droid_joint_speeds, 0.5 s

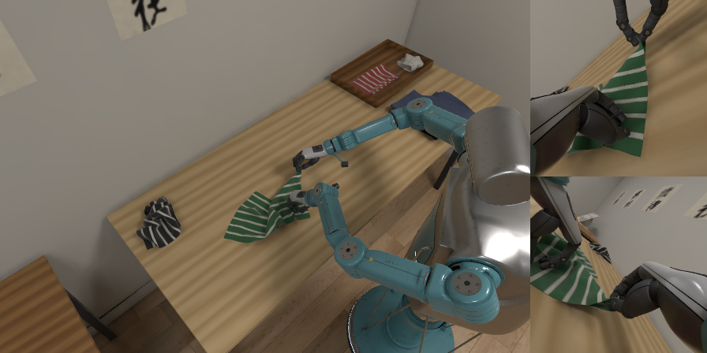R joints 65 53 -86 81 24 -2 50, 620 -249 73, 40 23 -88, 76 45 47, 0, tips 14 44 122, 21 54 125, 5 53 123. L joints 66 -8 -84 53 28 -60 62, 563 -96 17, -2 0 -100, -98 20 2, 10, tips 15 -35 124, 21 -60 125, 4 -59 125. Torso joints 306. Base. Camera 353 690 1223, 26 -57 -78, -92 -39 -2

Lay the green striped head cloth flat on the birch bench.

[0.00, 0.00, 0.00, 0.00, 0.00, 0.00, 0.00, 1.00, 0.000, 0.000, 0.000, 0.000, 0.000, 0.000, 0.000, 0.000, 0.000, -0.01, 0.03, -0.01, 0.08, -0.02, -0.04, 0.03, 0.72, 0.000, 0.013, 0.000, 0.000, -0.012, 0.000, 0.000, -0.013, -0.001, 0.000, 0.000, 0.000, 0.000]
